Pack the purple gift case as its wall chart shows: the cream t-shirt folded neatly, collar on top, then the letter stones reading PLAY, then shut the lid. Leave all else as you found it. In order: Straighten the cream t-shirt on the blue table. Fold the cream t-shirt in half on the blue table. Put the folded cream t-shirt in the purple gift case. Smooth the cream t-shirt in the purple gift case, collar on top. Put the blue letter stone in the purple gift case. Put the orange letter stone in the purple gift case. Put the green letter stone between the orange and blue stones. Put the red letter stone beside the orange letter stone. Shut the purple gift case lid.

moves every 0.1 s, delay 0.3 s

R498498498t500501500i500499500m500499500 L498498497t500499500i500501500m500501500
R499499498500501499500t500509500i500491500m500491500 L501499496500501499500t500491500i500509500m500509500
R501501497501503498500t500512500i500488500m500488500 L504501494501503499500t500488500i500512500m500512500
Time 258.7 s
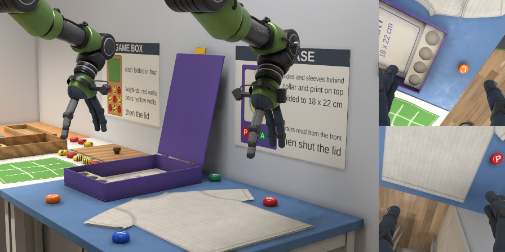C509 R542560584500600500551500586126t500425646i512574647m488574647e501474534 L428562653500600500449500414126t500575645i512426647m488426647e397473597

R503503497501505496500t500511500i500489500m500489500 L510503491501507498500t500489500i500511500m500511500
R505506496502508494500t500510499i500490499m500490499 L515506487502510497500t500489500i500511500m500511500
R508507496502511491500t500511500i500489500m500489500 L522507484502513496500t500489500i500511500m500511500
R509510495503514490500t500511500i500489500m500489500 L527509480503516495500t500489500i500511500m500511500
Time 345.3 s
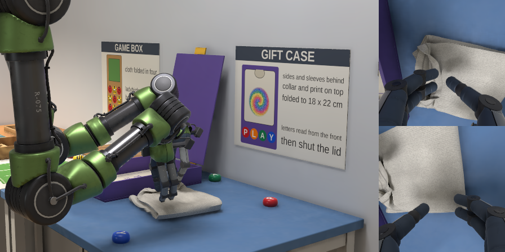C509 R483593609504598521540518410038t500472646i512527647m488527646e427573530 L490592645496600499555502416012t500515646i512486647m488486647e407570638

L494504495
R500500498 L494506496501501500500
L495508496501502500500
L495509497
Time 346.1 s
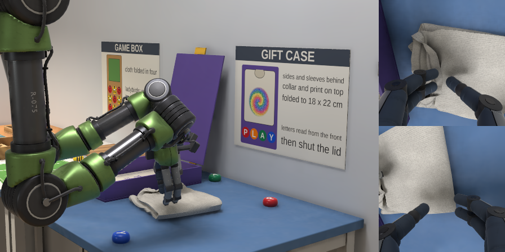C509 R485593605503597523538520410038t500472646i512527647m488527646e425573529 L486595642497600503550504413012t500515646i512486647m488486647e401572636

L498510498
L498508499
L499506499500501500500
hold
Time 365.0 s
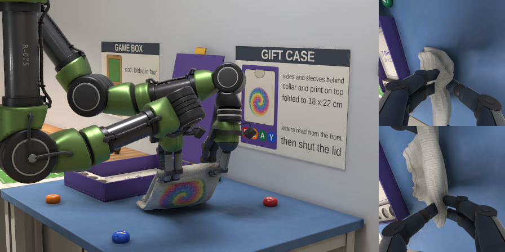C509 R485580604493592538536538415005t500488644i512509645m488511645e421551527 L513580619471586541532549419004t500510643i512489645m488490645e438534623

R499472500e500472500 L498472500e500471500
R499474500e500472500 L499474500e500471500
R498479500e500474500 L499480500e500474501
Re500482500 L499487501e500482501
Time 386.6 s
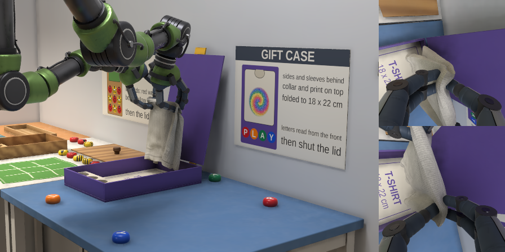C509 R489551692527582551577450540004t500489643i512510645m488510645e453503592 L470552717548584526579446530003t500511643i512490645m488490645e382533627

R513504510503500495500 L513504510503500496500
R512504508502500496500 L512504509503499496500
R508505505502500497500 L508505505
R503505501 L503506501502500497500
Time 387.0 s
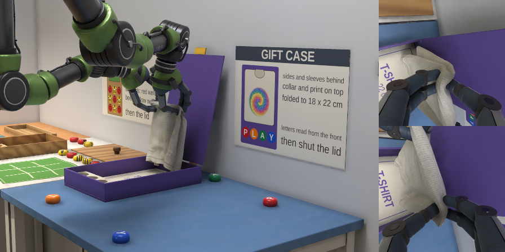C509 R492553695531579553575445538004t500489643i512510645m488510645e453503592 L473554719551581529577442528003t500511643i512490645m488491645e382533627

R498508497501500498500 L498507497
R495510494 L494509494
R492511492501500499500 L492511492501500499500
R490511491 L490512491t500489495
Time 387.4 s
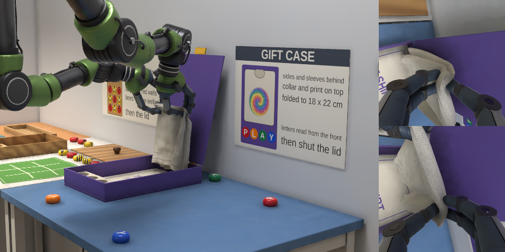C509 R495555697534577554573442537004t500489643i512510645m488510645e454501594 L475556721553579531574439527003t500511643i512490645m488491645e383533629

R489510490501500499500 L489511491
R489508490 L489508491501500499500
R489507490501500499500 L489507490
R488506490501500499500 L488505490501500499500
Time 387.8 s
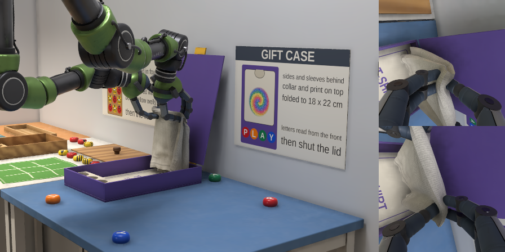C509 R493559695534576555572441536004t500489643i512510645m488510645e452504591 L473559719554578532574438526003t500511643i512490645m488491645e381533626

R487505489 L487505489501500499500
R486504489501501499500 L486504488
R485504488500501498500 L486504488501500499500
R485503488 L485503487501500499500
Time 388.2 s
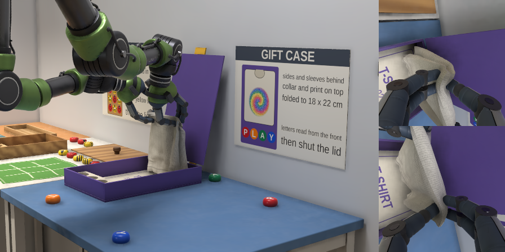C509 R489561692535576555572440536004t500489643i512510645m488510645e450508588 L470562716555577532573437526003t500511643i512490645m488491645e379532622

R485502488500500498500 L486502488501500498500
R487501488 L486501488
R488501490501500499500 L489500491501500499500
R491500492 L491500492
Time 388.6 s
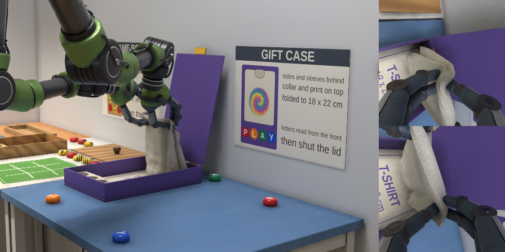C509 R485563689537575555571439535004t500489643i512510645m488510645e446513584 L466563713556576533573436525003t500511643i512490645m488491645e376531617

hold
R497499497 L497499497
hold
hold
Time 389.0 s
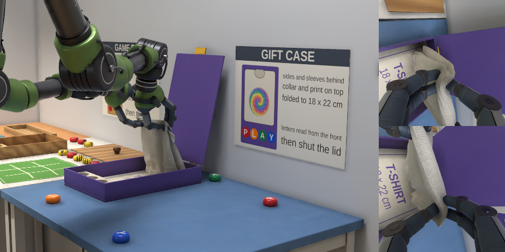C509 R481563686538574556570438535004t500489643i512510645m488510645e444516580 L462564710556575534572435525003t500511643i512490645m488491645e374530613

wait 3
R498500497500501499500 L498500497
R496500496 L496500496500500499500
R493501494 L493502494501500499500
R491502492501500499500 L490502492
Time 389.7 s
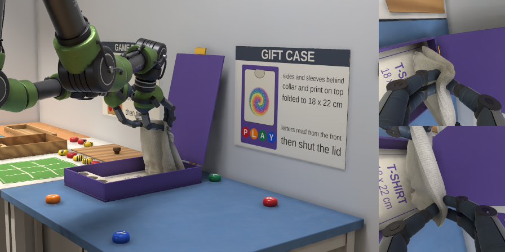C509 R481563686538574556570438535004t500489643i512510645m488510645e443516579 L461564710556575534572435524003t500511643i512490645m488491645e374530612

R488504490501500498500 L487504490501500499500
R486505488 L486504489501500498500
R485507487501500498500 L488505490
R485506488501500498500
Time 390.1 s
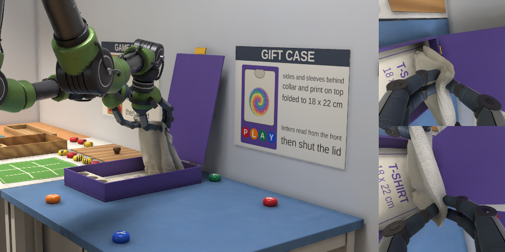C509 R479564685539574555570437534004t500489643i512510645m488510645e442518578 L460565709557575534572435524003t500511643i512490645m488491645e373530610

R489505491
hold
hold
hold
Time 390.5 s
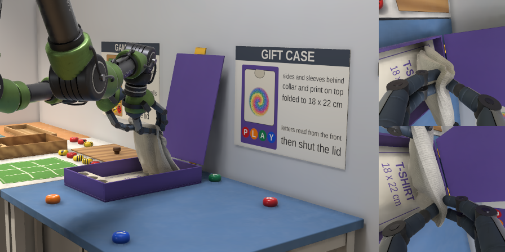C509 R475566681540572556569436533004t500489643i512510645m488510645e439521573 L456566706558574534571433524003t500511643i512490645m488491645e372528606

hold
hold
R501499498 L501498498
R503499497500501500500 L504499498 B499500503
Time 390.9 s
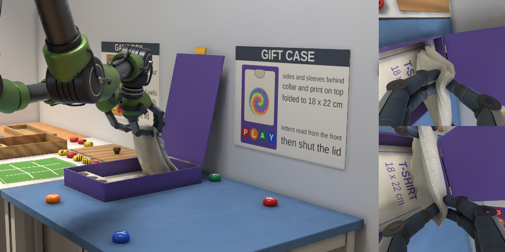C509 R474567680541572556568435533004t500489643i512510645m488510645e438522572 L456566706558574534571433524003t500511643i512490645m488491645e372528606

R507500496500502500500 L509499497501501500500 B497500506
R512499494 L513499496501502500500 B495500509
R516499493500503499500 L518498494501503500500 B493500511
R520499491500504499500 L523498493500503499500 B492500514
R524499490500505499500 L528498492500504499500 B491500517
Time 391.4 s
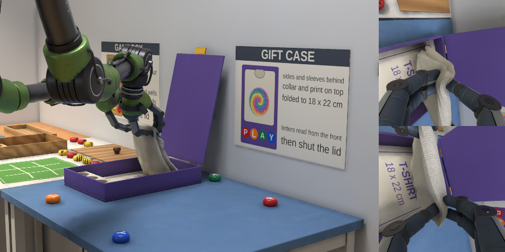C509 R473567680541572556569435533004t500489643i512510645m488510645e438522572 L456566706558574535571433524003t500511643i512490645m488491645e371529606

R528499489500505500500 L533499492500505499500 B490500519
R532499488500505500500 L536500491500505500500 B489500521
R534499487500505500500 L539499491500506500500 B488499522
R536499486500506500500 L541499490500506500500 B488499523
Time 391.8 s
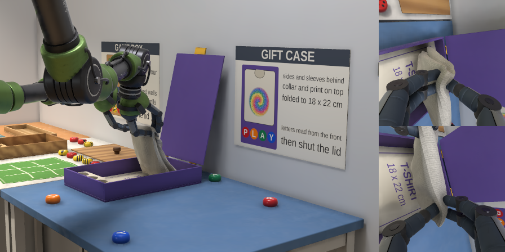C509 R472567680541572556568435533004t500489643i512510645m488510645e437522572 L455566706558573536570433524003t500511643i512490645m488491645e366529608

R537499485501506500500 L543498489500506500500 B488500523
R538499485501506500500 L543498489500506500500 B488500524
R537499486500506499500 L543499490500506500500 B487500524
R536499486500506499500 L542499490500506499500 B488500523
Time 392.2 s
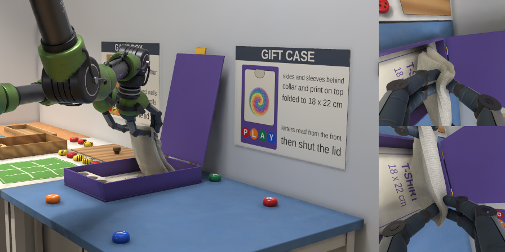C509 R472567681541572556568435534004t500489643i512510645m488510645e436522573 L454566706558574535570433524003t500511643i512490645m488491645e360531612

R535499486500506499500 L540498489500506499500 B488500521
R533499487500506500500 L538498490500506499500 B489499520
R531499488500505500500 L535499491500505500500 B490500519
R528498489500505500500 L532498491500505500500 B492500517
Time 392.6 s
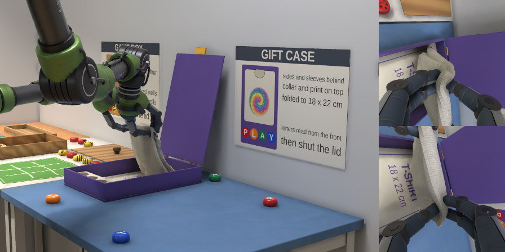C509 R472567681541572557568435534004t500489643i512510645m488510645e434522573 L454566707557574536570433525003t500511643i512490645m488491645e355532615

R524499491500504500500 L528499493500504500500 B493500514
R519499493500504500500 L522499495500504500500 B494500511
R515499493 L517499495 B495500508
R510499494 L511498496 B497500505
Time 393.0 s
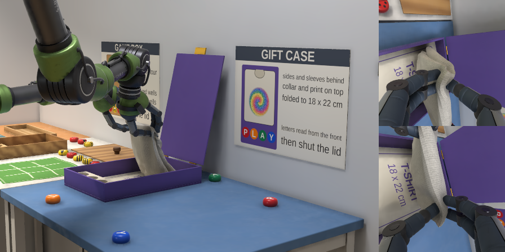C509 R472567681541572557568435534004t500489643i512510645m488510645e433521573 L454566706558574536570433524003t500511643i512490645m488491645e352533618

L507499497
hold
hold
L500499499
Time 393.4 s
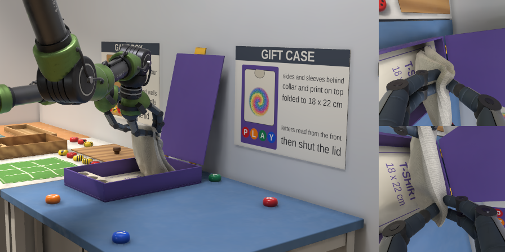C509 R473567680541572556568435533004t500489643i512510645m488510645e433521573 L455566706558574535571433524003t500511643i512490645m488491645e352533619

hold
hold
hold
R500499499
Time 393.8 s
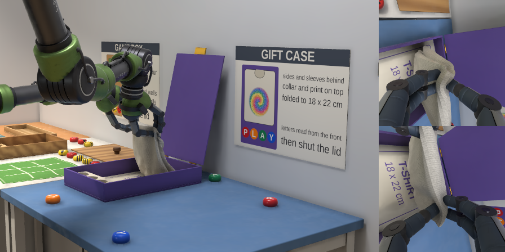C509 R474567680541572556568435533004t500489643i512510645m488510645e433521573 L456566706558574535571433524003t500511643i512490645m488491645e352533619

hold
hold
hold
R499499498
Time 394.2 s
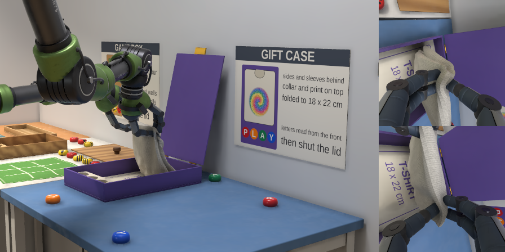C509 R474567680541572556568435533004t500489643i512510645m488510645e433521573 L456566706558574535571433524003t500511643i512490645m488491645e352533619

L499499498
L498500497
R499501498 L496501496
R496504496500500499500 L493505494501500499500
R493508494 L490508492502499498500
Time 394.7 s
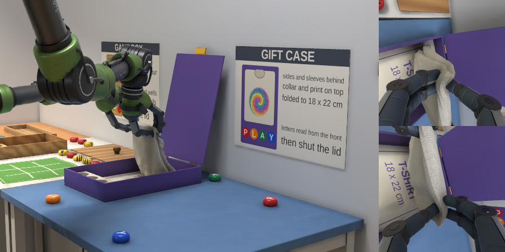C509 R474567680541572556568435533004t500489643i512510645m488510645e433521573 L456566706558574535571433524003t500511643i512490645m488491645e352533619

R491510493501500498500 L487511490
R490511492501501498500 L486512488502499498500
R490512491501501498500 L486513488502500498500
R490512491501501498500 L486514488502500498500
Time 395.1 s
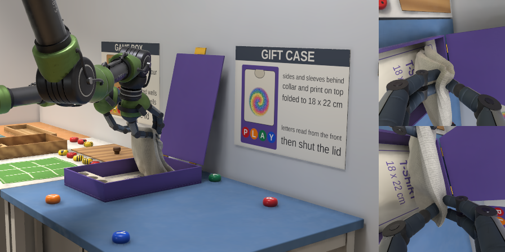C509 R473568679542572556568435533004t500489643i512510645m488510645e433522572 L455568705558573535570433523003t500511643i512490645m488491645e351533618

R490513491501500498500 L488513490502500498500
R489513491501500498500 L489513491502500498500
R489513491501500498500 L489513491502500498500
R490513491501501498500 L489513491
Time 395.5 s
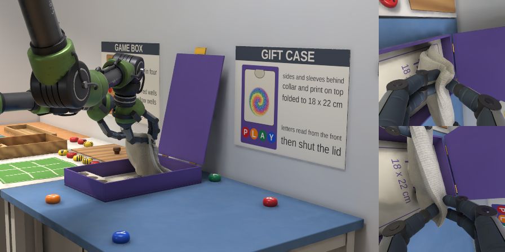C509 R470572677544570556567433532004t500489643i512510645m488510645e431524569 L450572701560571537568431522003t500511643i512490645m488491645e347533614

R490513491501501497500 L489513491501500498500
R490512492502501497500 L490513492502500498500
R490513491 L491513492502500498500
R490513491502500498500 L490514492502500498500
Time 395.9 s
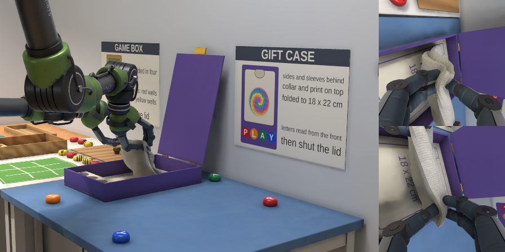C509 R467576675545569557566431531003t500489643i512510645m488510645e428526565 L447576699561569538567429521003t500511643i512490645m488491645e344532611

R491514491501500498500 L490514491502500498500
R491514491501500497500 L491514491502500498500
R491513492 L492512492502500498500
R492511493502500498500 L492511494501500498500
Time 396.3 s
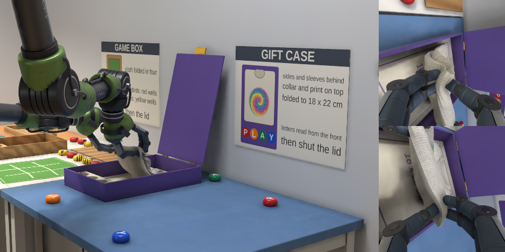C509 R464580672547567558564429529003t500489643i512510645m488510645e426527562 L444581697563567540566427520003t500511643i512490645m488491645e343532608

R494509495 L494509495501500498500
R496506496 L495506496
hold
R499501498500500499500
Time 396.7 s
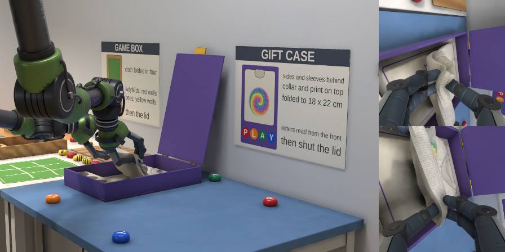C509 R461584670549565558562427529003t500489643i512510645m488510645e425528559 L442585695564565541564426518003t500511643i512490645m488491645e341531607

hold
hold
hold
hold
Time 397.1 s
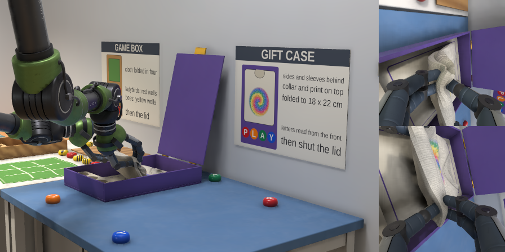C509 R460587669550564559562426528003t500489643i512510645m488510645e424529558 L440587694565564541563425518003t500511643i512490645m488491645e341531606

R498501498 L499501498
R497502497 L498502497
R495504495 L496504495
R494506494 L494506494
R493507493 L492507493
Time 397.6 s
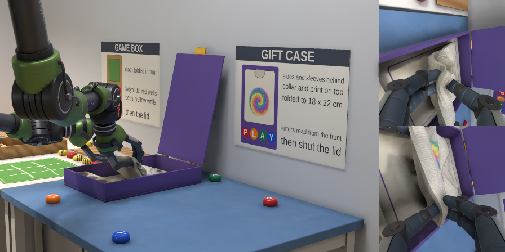C509 R460587669550564559561426528003t500489643i512510645m488510645e424529558 L440587694565564541563425518003t500511643i512490645m488491645e341531606

R492508493 L492508493
R492508493 L492508493
R492508492 L492508493
R492508492 L492508492
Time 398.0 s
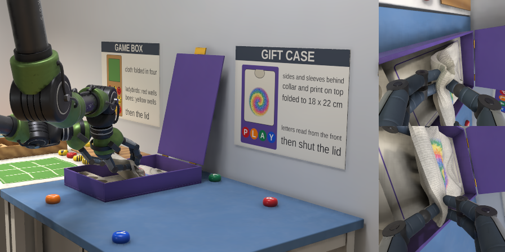C509 R458589668550564559561426528003t500489643i512510645m488510645e423529556 L439589692565564541563425518003t500511643i512490645m488491645e341531605

R493508492 L492508492
R494506493 L493506493
R495504495 L495504495
R496502497 L497502497
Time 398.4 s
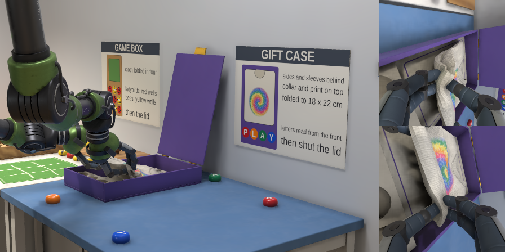C509 R456592666550564559561426528003t500489643i512510645m488510645e423530554 L436592690565564541563425518003t500511643i512490645m488491645e340531604

R498501498 L498501498
hold
hold
hold
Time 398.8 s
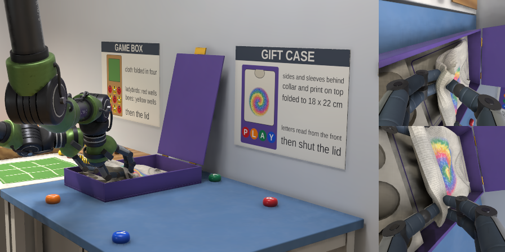C509 R454593664550564559561426528003t500489643i512510645m488510645e422530553 L434593689565564541563425518003t500511643i512490645m488491645e339530603

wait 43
R501499500 L501499500
R502500501500501501500 L503500501500500501500
R504500503499501502500 L505500503499500501500
R506501504498500502500 L506501504498500502500
R507501505498500502500 L507501505498500502500
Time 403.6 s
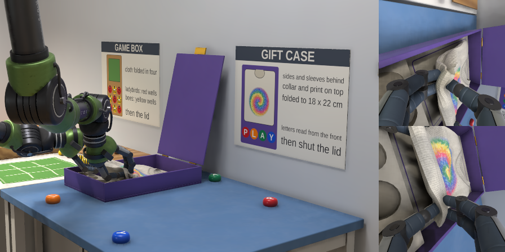C509 R454594664550564559561426528003t500489643i512510645m488510645e422530553 L434593689565564541563425518003t500511643i512490645m488491645e339530603

R508501506498500502500 L507501506498500502500
R508501506498500502500 L507501506498500502500
R508501506498500502500 L508501506498500502500
R507501504498500502500 L507501504499500502500
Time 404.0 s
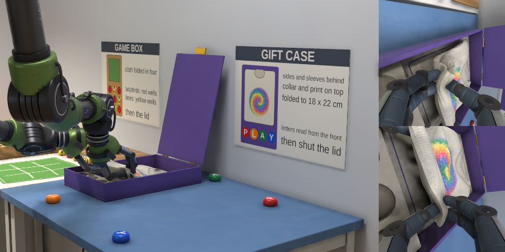C509 R455594666549565558563428529003t500489643i512510645m488510645e423530555 L436594690564566540564426519003t500511643i512490645m488491645e340531605

R505501503499500502500 L505501503499500502500
hold
R501500500
hold
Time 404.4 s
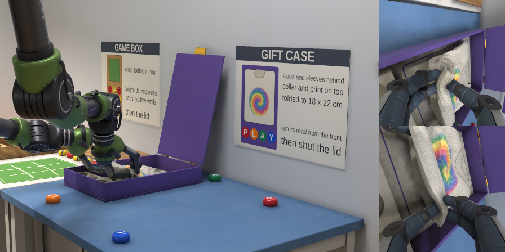C509 R458595668548568556564430530003t500489643i512510645m488510645e424528559 L438594692562568539566428521003t500511643i512490645m488491645e342532607

hold
hold
hold
L500499500
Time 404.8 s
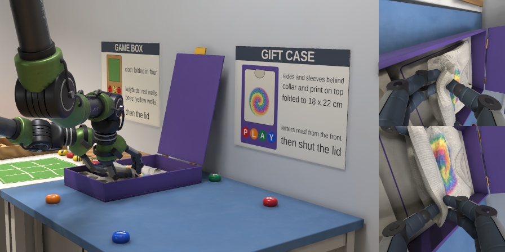C509 R459595668547569556565431531003t500489643i512510645m488510645e425528560 L439595693561569538567429521003t500511643i512490645m488491645e343532608

R500500500
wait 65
R498499498 L498499498
R496499496 L496499496
R494498494 L494499494
R492498492 L492499493
R491498491 L491498492
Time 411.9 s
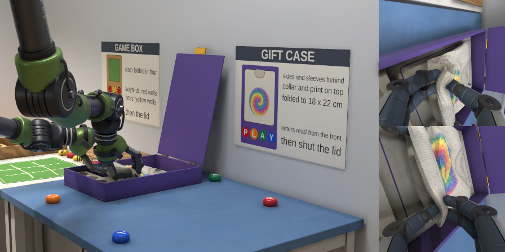C509 R459595669547569556565431531003t500489643i512510645m488510645e425528560 L439595693561569538567429521003t500511643i512490645m488491645e343532608

R491498492 L491498492
R492498493 L492498492
R493499494 L493499494
hold
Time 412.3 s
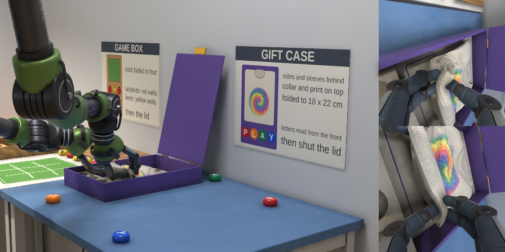C509 R457595667547569556565431531003t500489643i512510645m488510645e424529558 L438595691561569538567429521003t500511643i512490645m488491645e341531606

hold
hold
hold
hold
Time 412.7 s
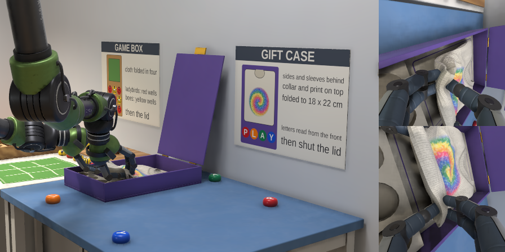C509 R455594665547569556565431531003t500489643i512510645m488510645e423529556 L435595689561569538567429521003t500511643i512490645m488491645e340531604

hold
R499498498499500501500t500509496i500492497m500492497 L499498498498500501500t500490496i500508497m500508497
R499497498497499503500t500498500i500503500m500502500 L499497498497499503500t500501500i500497500m500497500
R499496498495499505500t500481502i500519501m500518501 L499496498495499505500t500518502i500481501m500481501
R499496498494499506500t500473502i500526501m500526501 L499496498494499506500t500528502i500474501m500474501
R498496498493499507500t500472502i500526501m500526501 L499496498493498507500t500527502i500474501m500474501
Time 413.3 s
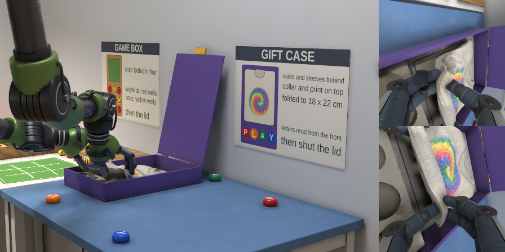C509 R454594665546569556565431531004t500489643i512510645m488510645e423529556 L435595689561569538567429521003t500511643i512490645m488491645e339531604

R498496498493499507500t500485500i500516500m500516500 L498497498492498507500t500516500i500484500m500476500
R498498498493499507500t500490500i500507500m500507500 L498498498492498507500t500506500i500489500m500479500
R498499498492498507500t500491500 L497498498492498507500i500491500m500480500
R498499498492498507500t500490500 L497499498493498507500i500492500m500481500
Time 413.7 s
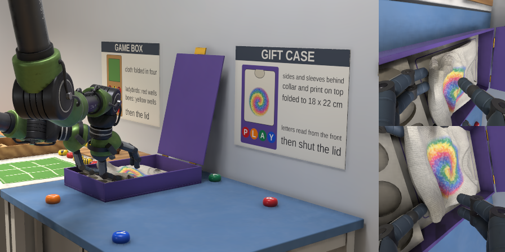C509 R454593665541575551569438536050t500468645i512534647m488535647e424529558 L435593689556576534572436527049t500537646i512468646m488472646e339531604

R497498497492498507500 L497498497493498508500m500481500
R497498497493499508500t500491500 L496498497492498508500i500495501
R497497496493499508500t500492501 L496498497492498508500m500484500
R498497497493499508500 L497498497492498508500i500502500
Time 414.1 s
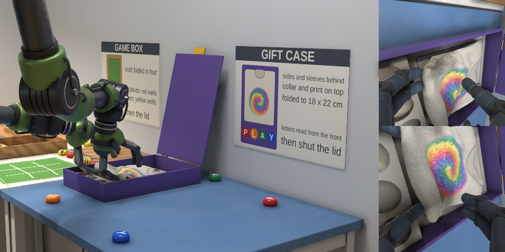C509 R454593665534582546573446542058t500463645i512538646m488538647e426527563 L435592689549582528575444534060t500540646i512461646m488464646e339531604

R499498498493498507500 L498499497492498508500i500504500
R499499499493498507500t500498500 L499500498493498508500m500493501
R499499499493498507500t500499500 L499500499493498508500i500503500m500495501
R499499499493498507500t500499500 L499500499493498508500m500499501
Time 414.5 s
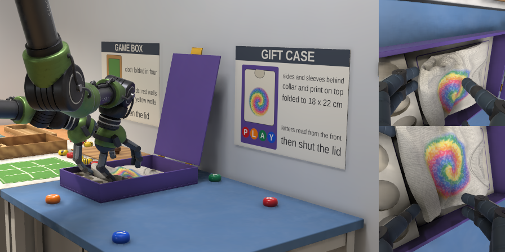C509 R453592664527588539577456547064t500457646i512538646m488538647e428525567 L434592688541588522579453540066t500540646i512458647m488455646e340531606

R499499498494499507500t500501500 L498500499493498508500m500501501
R499499498494499507500t500503500 L498500498494498507500m500503501
R498500498495499506500t500504500 L498500498495498506500m500507500
Lm500508500
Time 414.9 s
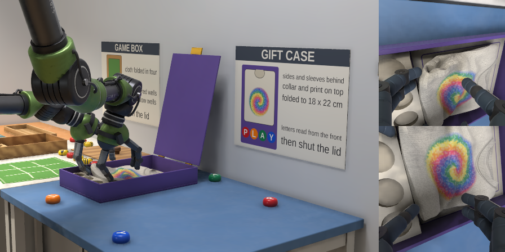C509 R453592664519593533579466551064t500456646i512538646m488538647e431523572 L433592688533593515581464545066t500540646i512462647m488452647e342532608

L499499499498499502500m500507499
hold
hold
hold
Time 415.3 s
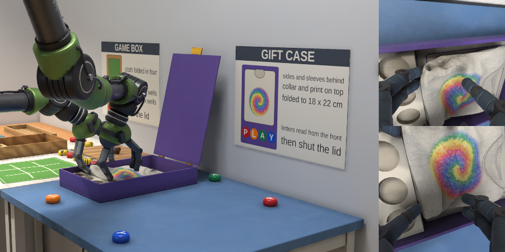C509 R452593663513595528580473554061t500460646i512538646m488538647e433520576 L432593688527596511583471549062t500540646i512462647m488459647e344532610

hold
hold
hold
hold
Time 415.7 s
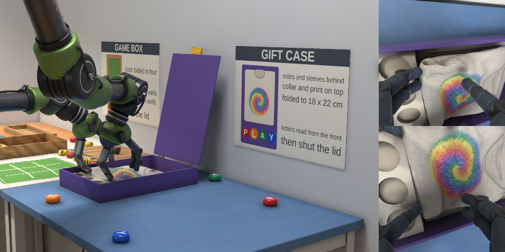C509 R452592663513595528580473554061t500460646i512538646m488538647e433520576 L432592688526596510582472549061t500540646i512462647m488462646e344532611

hold
R500495498e501495501 L500495499e500496500
R500487498e501488501 L500487499e500488500
R500478499e501479501 L500478499e500480500
R500469499e501474501 L499469499e500474500
R499466499e500472500 L499466499e500472500
R499466498e500471500 L499466499e500472500
R499469498e501471501 L500469499e500472500
